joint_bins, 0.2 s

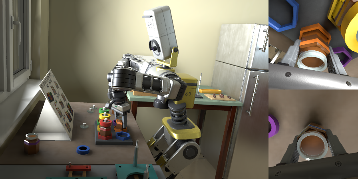R joints 109 69 -125 136 -89 82 44, 256 -263 41, -19 -7 -98, -36 93 0, 52. L joints 104 31 -111 130 -80 65 -56, 261 63 62, -18 -10 -98, 51 -86 0, 52. Torso joints 299. Base. Camera 438 1290 544, -18 -96 -23, -98 16 10

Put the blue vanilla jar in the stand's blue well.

128 128 128 128 128 128 128 92 128 128 128 128 127 127 128 150 128 128 128 128
